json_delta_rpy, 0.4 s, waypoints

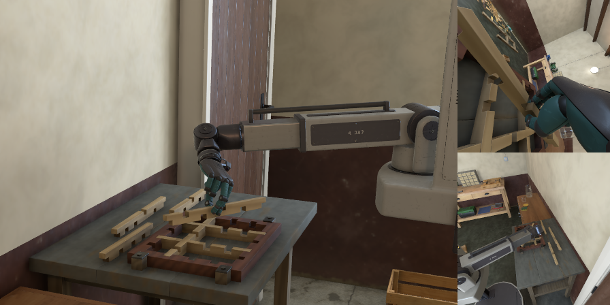R 519 415 91, 7 49 -87, -83 51 22, 13, tips 14 33 122, 23 61 122, 7 62 123, -8 28 64, -17 31 56. Base. Camera -90 1948 614, 34 -91 -22, -93 -36 3

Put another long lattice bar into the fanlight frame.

{"arm": {"position": {"x": -59.1, "y": 30.7, "z": -5.2}, "rotation": {"roll": -1.4, "pitch": -1.2, "yaw": 25.6}, "grip": 0.00, "thumb": {"thumb_x": 1.0, "thumb_y": 16.1, "thumb_z": -6.5}, "index": {"index_x": -0.7, "index_y": -5.4, "index_z": -0.9}, "middle": {"middle_x": -0.4, "middle_y": -7.1, "middle_z": -2.8}, "ring": {"ring_x": -0.2, "ring_y": 0.1, "ring_z": -1.7}, "little": {"little_x": 0.5, "little_y": 0.0, "little_z": 0.8}}, "base": {"forward": 0.0, "left": -0.1, "turn_left": 0.0}}
